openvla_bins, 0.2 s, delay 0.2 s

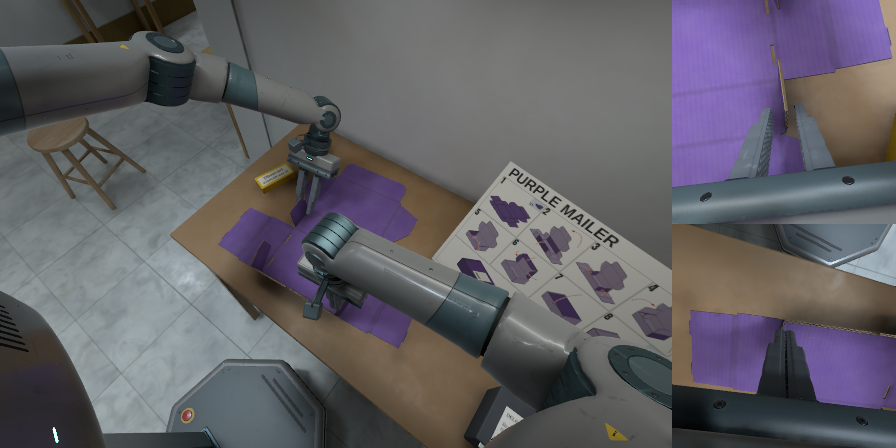R 2 166 683, 2 54 84, -86 -42 29, 0. L -88 -49 903, -22 82 53, -86 -42 29, 27. Base. Camera 1568, -3 -53 -84

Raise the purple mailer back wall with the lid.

129 127 129 128 128 128 10 128 128 127 131 130 128 0 128 128 128
